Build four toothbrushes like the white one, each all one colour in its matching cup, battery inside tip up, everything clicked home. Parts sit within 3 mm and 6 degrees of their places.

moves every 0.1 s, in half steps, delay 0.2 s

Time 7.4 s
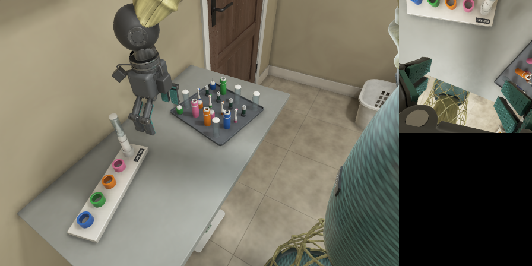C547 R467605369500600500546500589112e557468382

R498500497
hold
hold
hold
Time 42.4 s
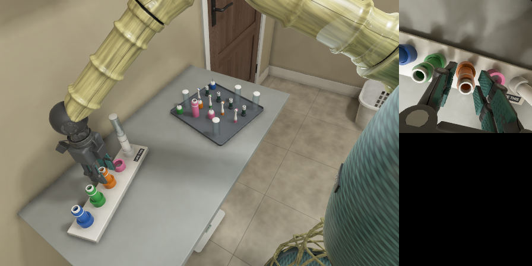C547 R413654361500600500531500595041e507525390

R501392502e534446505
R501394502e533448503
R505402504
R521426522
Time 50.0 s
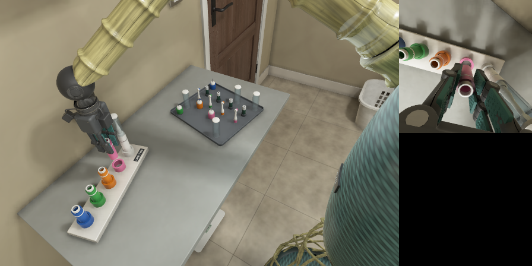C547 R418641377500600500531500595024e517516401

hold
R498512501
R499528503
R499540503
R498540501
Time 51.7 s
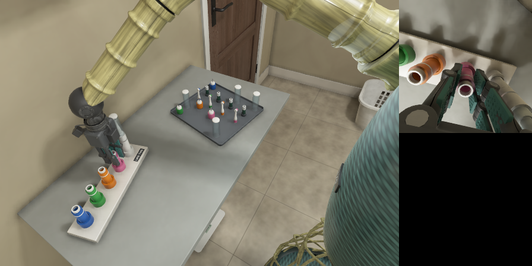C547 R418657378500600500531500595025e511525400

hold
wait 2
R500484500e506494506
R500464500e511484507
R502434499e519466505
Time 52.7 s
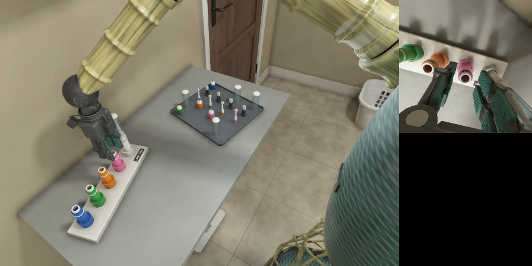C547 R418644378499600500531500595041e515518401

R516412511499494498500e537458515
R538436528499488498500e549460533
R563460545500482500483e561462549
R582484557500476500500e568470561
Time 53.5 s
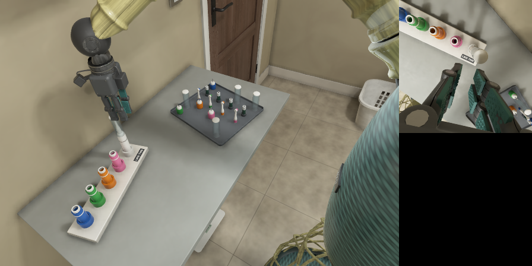C547 R435618390499600500513500599024e538500414

R590522562500474500500e572500564
R588522563499474498500e573504561
R589522565501472497500e575506560
R588522563502472499500e578508558
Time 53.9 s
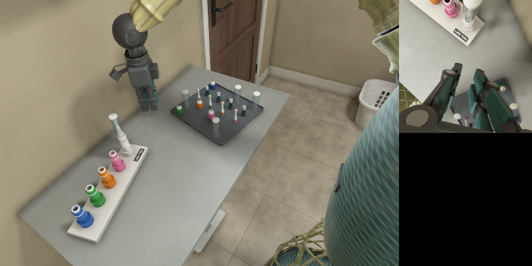C547 R455622404499600500492500600024e554498429

R590522562500474500500e581512556
R590522562499474498500e583516554
R588520563501474497500e586518552
R588522563502474499500
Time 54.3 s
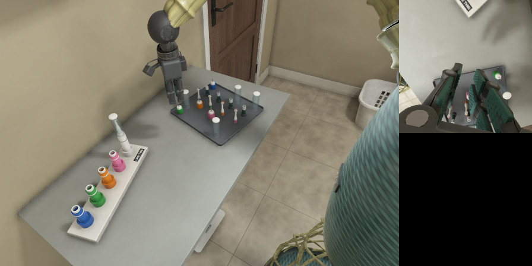C547 R474627418499600500472500596024e571500441

R590522562502474499500
R590522562499472498500e594528545
R588522563499472498500e597534543
R588528563502474499500e597538539
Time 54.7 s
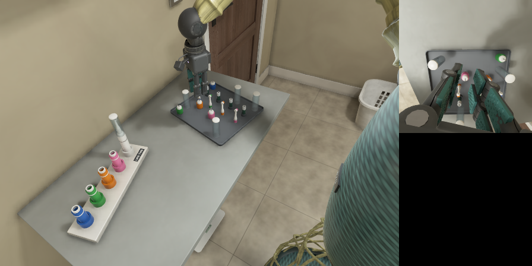C547 R494632432499600500454500589024e591504452

R586532560502474499500e594540534
R579538555502476499500e581540528
R566542546502480499500e563538522
R542542530502488499500e536530516
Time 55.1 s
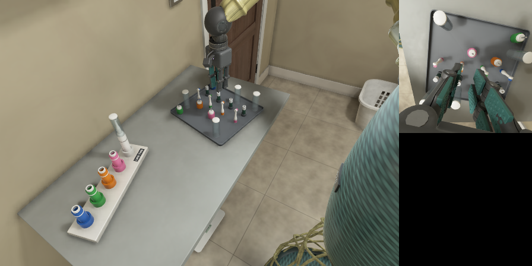C547 R513638446499600500437500577024e613513461

R519534516501494497500
R505518504
R503504501
R502498499
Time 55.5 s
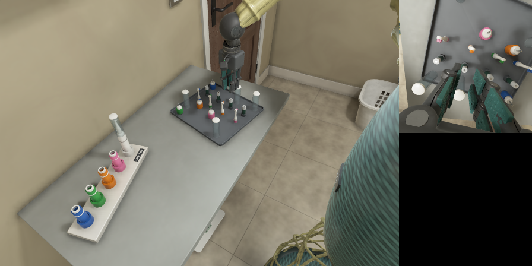C547 R523646453500600500429500570024e622520465

hold
hold
hold
R498498497
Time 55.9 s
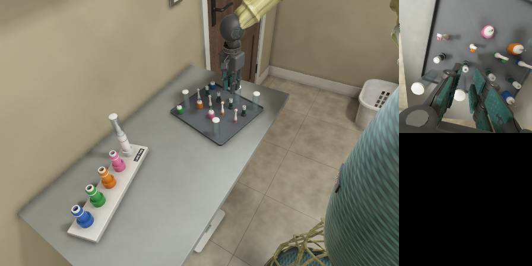C547 R523647453500600500429500570024e621520465

hold
R497500499
hold
hold
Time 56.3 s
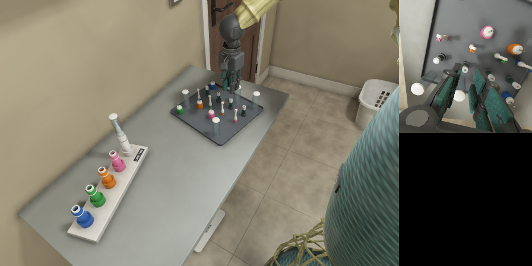C547 R523647453500600500429500570024e621520465

hold
R502510496
R504524495
R503544498
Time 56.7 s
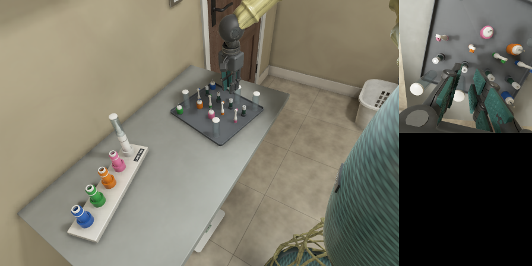C547 R523647453500600500429500570024e620520465

R500556500e475526513
R500550500e480524513
R500536500
R499520498501500502500
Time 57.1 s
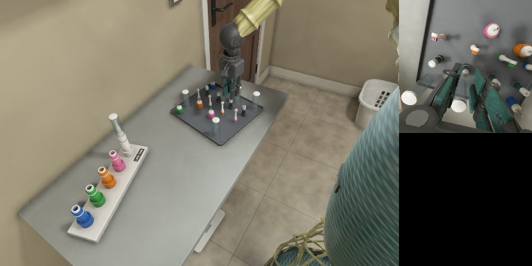C547 R523656453501600500429501570024e617523466

R500510496
hold
hold
R500498500500500500476
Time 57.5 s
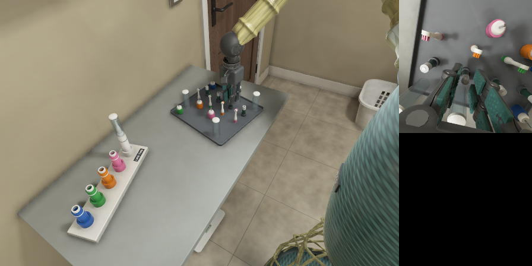C547 R523661453500600500429500570024e614525467

hold
hold
hold
hold
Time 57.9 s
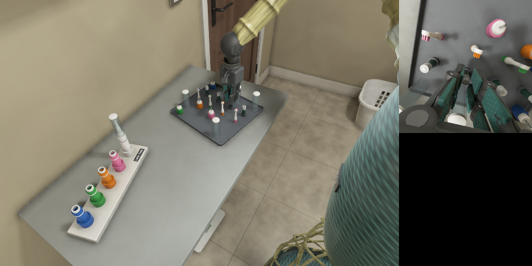C547 R523661453500600500429500570009e614525467

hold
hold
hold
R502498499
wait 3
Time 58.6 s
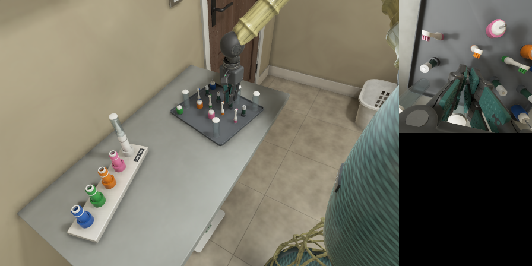C547 R523661453500600500429500570008e614525467

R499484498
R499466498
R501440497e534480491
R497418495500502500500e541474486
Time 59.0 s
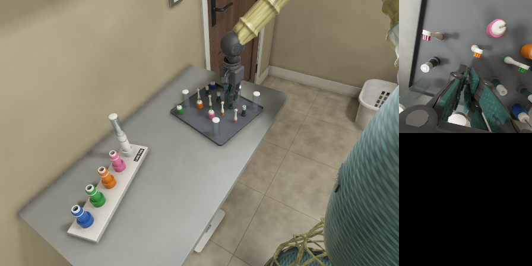C547 R524660453500600500429500570008e615524467

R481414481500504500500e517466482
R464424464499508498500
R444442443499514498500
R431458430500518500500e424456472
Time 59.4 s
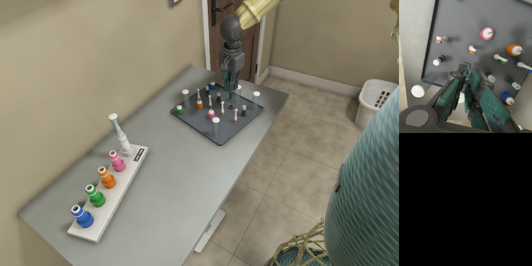C547 R522645451499600500430499571009e621519464

R426474421500520500500e410462469
R426482421498520501500e406468466
R424488422498520501500e404470463
R423490421498520501500e405474460
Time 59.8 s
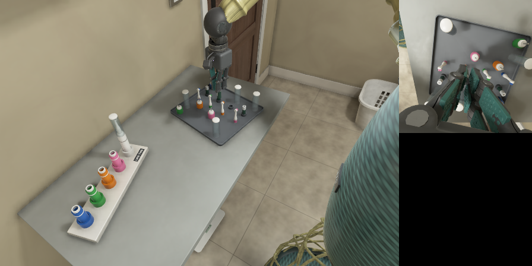C547 R507635435501600500441500580008e600507456

R422490419501520502500e404478456
R423490421501520502500
R421490422498520501500
R423490421498520501500e414488448
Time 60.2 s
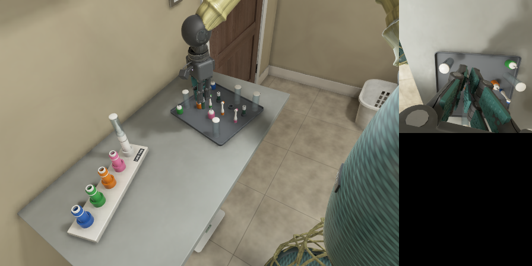C547 R492633420501600500452500587008e584502449

R421490422499520503500e417490446
R423490421499522503500e420492443
R423490421500520500500e421494441
R423490421500520500500e424498439
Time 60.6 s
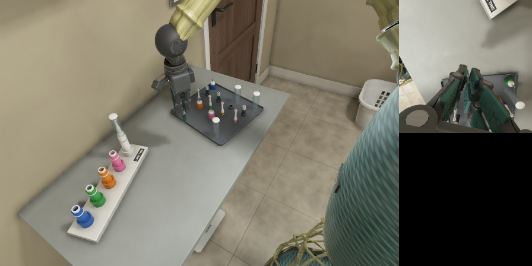C547 R475631403500600500465500594008e565499437

R421490422498520501500e428500436
R422490424499520503500e431502437
R424490422501520502500e432506436
R424490422501520502500
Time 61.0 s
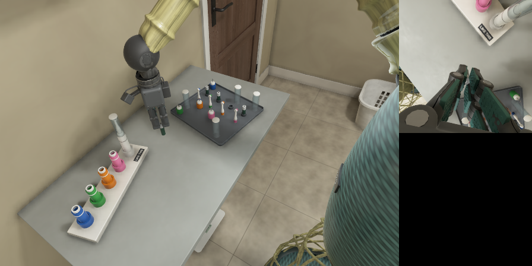C547 R459629386501600500480500598008e548498423

R424490422498520501500
R424490422498520501500
R423490421499520503500e441518431
R423490421501520502500e444522431
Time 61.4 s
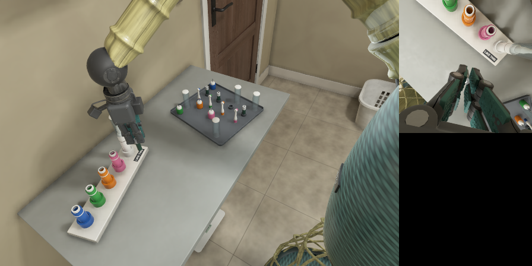C547 R442627369501600500495500600008e533500408

R424492422500520500500e444526429
R424490422500520500500e448526427
R423492421499520503500e449530426
R424494422499520503500e452534426
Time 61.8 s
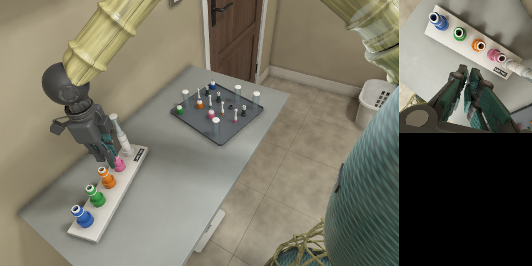C547 R425625352501600500510500599008e521505393

R429500427501518502500e453542428
R437508436501516502500
R455516455501512502500
R475520475499506503500
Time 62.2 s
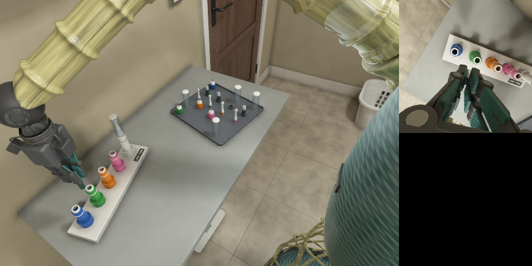C547 R409624335501600500524500597008e509513377

R491514494
R499504503500502500500
hold
R500500500500500500500
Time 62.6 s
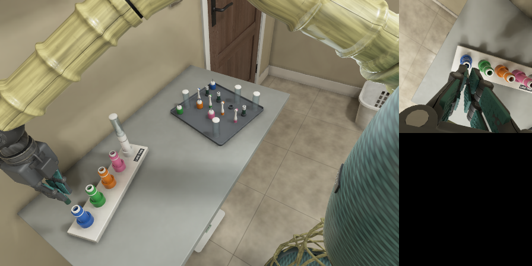C547 R403628328500600500530500595008e505519369

R500502500
R501516502
R503530501
R502540499
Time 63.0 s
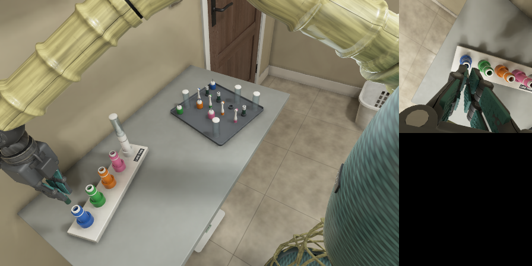C547 R403628329500600500531500595008e504519369

R499542498
R500536500
R500530500
R500534500e491520505
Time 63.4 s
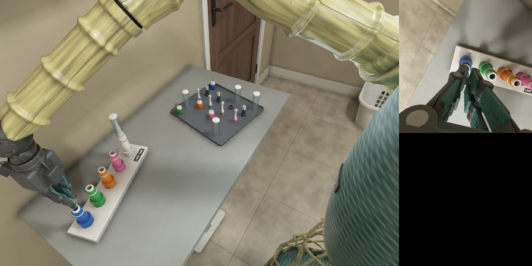C547 R403636329500600500530500595008e503522369

R502544499
R500540500
R500528500
R500512500
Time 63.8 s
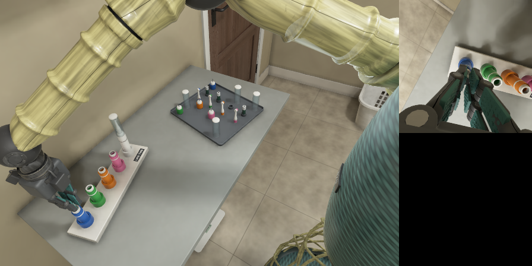C547 R403644329500600500530500595008e500527369

R502504499
hold
hold
R500500500500500500516
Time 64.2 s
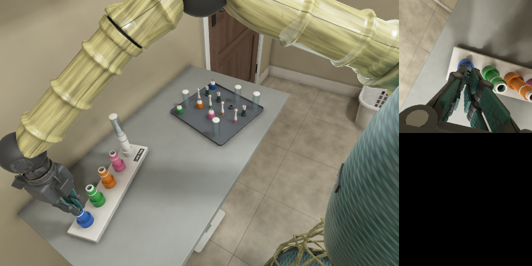C547 R403647329500600500530500595008e499529369

hold
hold
hold
hold
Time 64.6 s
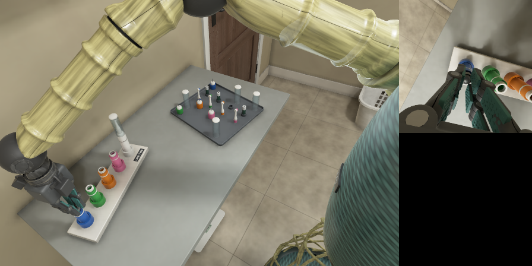C547 R403648329500600500530500595022e499529369

hold
hold
hold
R501500502
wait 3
R500484500
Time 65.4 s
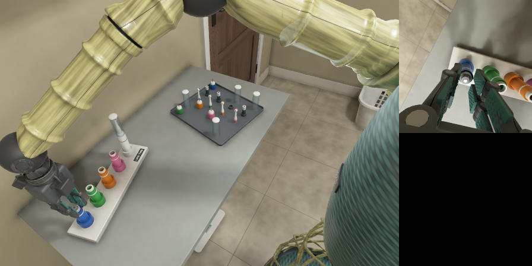C547 R403648329500600500530500595024e500529369

R503468505
R518452522
R535444542
R553454563e543442558
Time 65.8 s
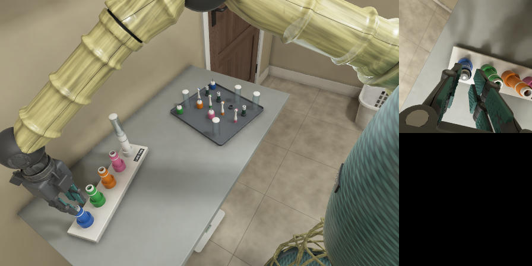C547 R403643330500600500530500595024e500527369

R564472578e548446569
R567490586e549454571
R570498586499502498500e548460567
R570504586e549466564
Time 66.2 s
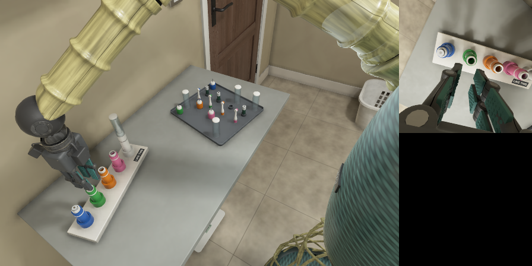C547 R415635344499600500531500595024e509514380

R570504586e548468562
R569506585e549472561
R568504587e551474560
R570506586502502499500e553478559
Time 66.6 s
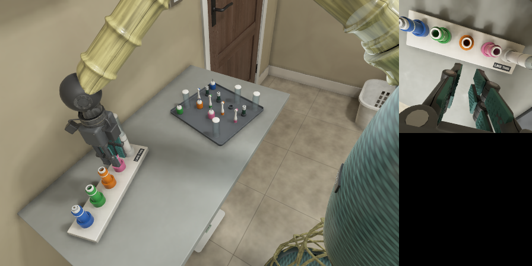C547 R430636363499600500531501595024e520506394

R570504586
R569504585
R569504585
R569506585499502498500e557490559
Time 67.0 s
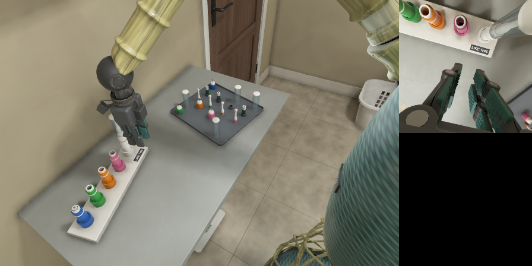C547 R445637382499600500532500595024e532501407

R569506585e559494562
R570504586e561492556
R569504585e562492551
R568506583e563496548
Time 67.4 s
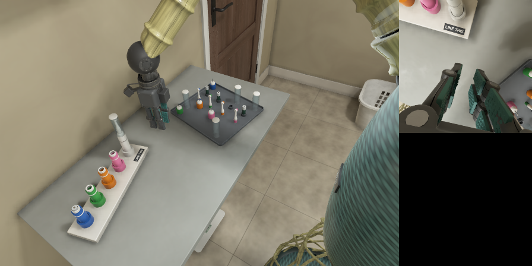C547 R460638401500600499533501594024e545498420

R567506586e564498547
R570506586502502499500e567500548
R569504585
R569504585
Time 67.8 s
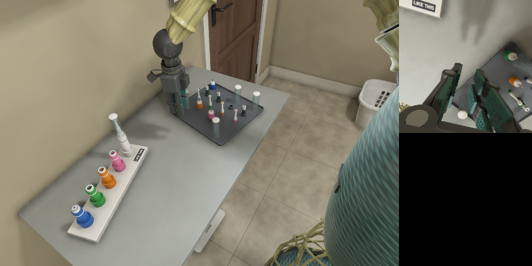C547 R474639419500600500533501594024e559497431

R569504585e570506544
R567504586500502500500e572510545
R567506586e573512542
R569508585e571514536
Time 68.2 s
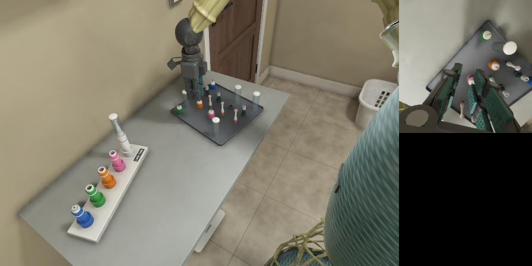C547 R489640438500600500534500594024e574498441

R568508583e570516534
R563512579e561518530
R555518570502502499500e549520526
R538524547
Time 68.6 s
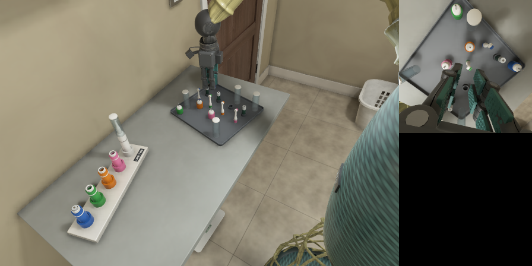C547 R504642457499600500535501594024e591501450

R520524525
R505514509
R500504500
hold
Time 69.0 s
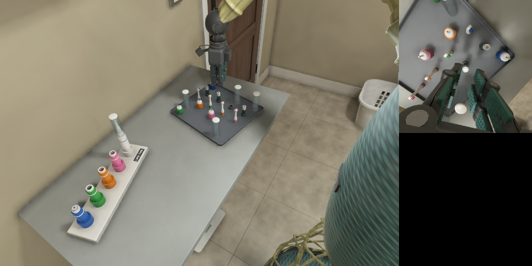C547 R511647466500600500535500594024e598506454

hold
hold
hold
hold
R498498497
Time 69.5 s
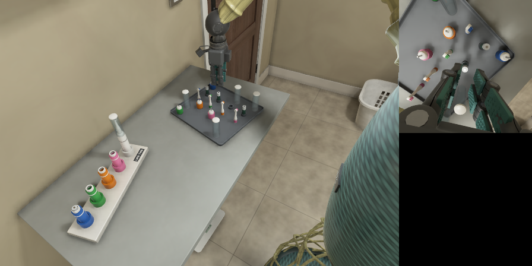C547 R511647466500600500535500594024e598505454

hold
hold
hold
R499510498
R499524498
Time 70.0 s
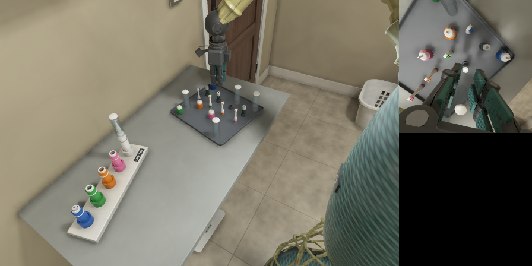C547 R511647466500600500535500594024e597505454

R499544498
R500554500e472528512
R500550500
R500536500
